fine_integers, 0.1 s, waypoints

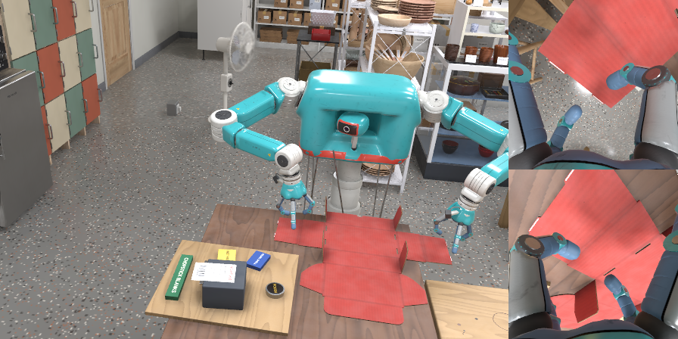R 448 -189 70, 0 20 -98, 3 98 20, 42, tips 0 -27 111, 96 0 108, 0 28 111, -91 0 113. L 458 303 54, 0 -25 -97, -3 -97 25, 42, tips 0 27 112, 95 0 110, 0 -28 111, -96 0 108. Base. Camera 1880 -166 940, -89 -11 -45, -14 99 4
44797,-18928,6983,424,31239,3090,4166,0,-2732,11101,9614,0,10836,0,2774,11085,-9146,0,11266,45810,30276,5400,28861,-399,57,4187,0,2737,11163,9518,0,10954,0,-2790,11094,-9620,0,10844,0,0,0

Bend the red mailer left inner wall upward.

45399,-10227,8688,340,31211,3445,4156,0,-2632,11044,9638,0,10814,0,2723,11053,-9504,0,10919,45897,30699,5062,27861,-451,-85,4117,0,2680,11117,9606,0,10865,0,-2799,11086,-9645,0,10821,-5,8,-9
